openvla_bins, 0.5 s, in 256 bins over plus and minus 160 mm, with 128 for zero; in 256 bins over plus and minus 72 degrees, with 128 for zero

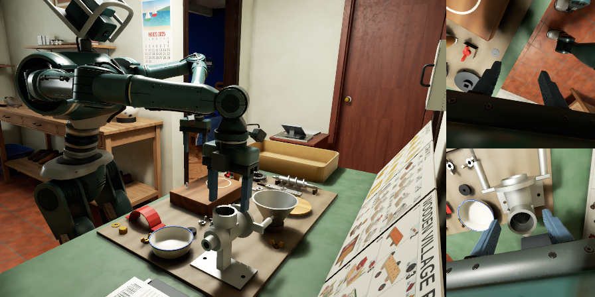R 11 110 632, -4 96 26, 82 18 -54, 70. L -107 6 1147, -3 96 27, -95 -11 28, 62. Base. Camera 450, 3 -96 -27

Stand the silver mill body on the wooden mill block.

130 163 141 128 128 127 162 128 128 128 128 128 128 146 128 128 128
